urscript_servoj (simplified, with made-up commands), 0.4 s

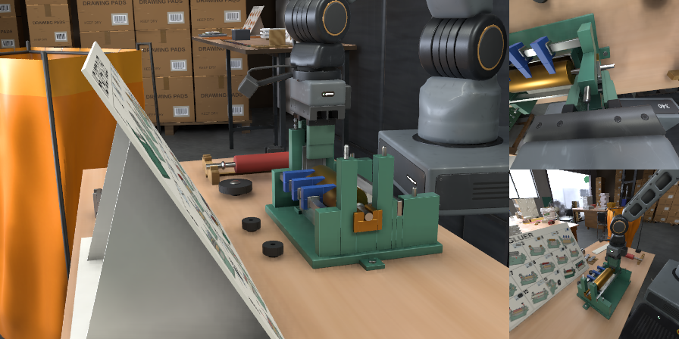R joints -33 13 128 -1 39 24, 351 190 97, 1 0 -100, 18 -98 0, 25. Torso joints 462. Base. Camera 490 1069 297, -5 -97 -25, -100 6 -3
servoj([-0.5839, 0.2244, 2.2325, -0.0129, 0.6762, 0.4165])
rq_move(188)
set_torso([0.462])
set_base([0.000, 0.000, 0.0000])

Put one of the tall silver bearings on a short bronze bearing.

servoj([-0.5841, 0.2194, 2.2358, -0.0095, 0.6759, 0.4138])
rq_move(147)
